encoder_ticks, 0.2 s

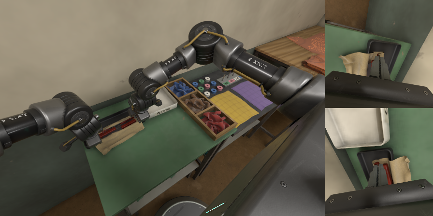R joints 98 -1 -117 89 -63 -19 93, 595 -18 51, 45 -1 -89, -89 4 -45, 2. L joints 97 26 -115 105 -61 -26 74, 596 193 55, 46 0 -89, 89 -4 46, 2. Torso joints 752. Base. Camera 161 175 615, 52 -43 -74, -60 -80 5
3161,2032,713,3061,1329,1837,3102,2,3150,2348,742,3242,1353,1753,2888,2,752,0,0,2048

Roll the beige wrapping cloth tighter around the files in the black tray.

3154,2031,707,3075,1329,1812,3117,2,3142,2351,738,3256,1358,1727,2896,3,752,0,0,2048
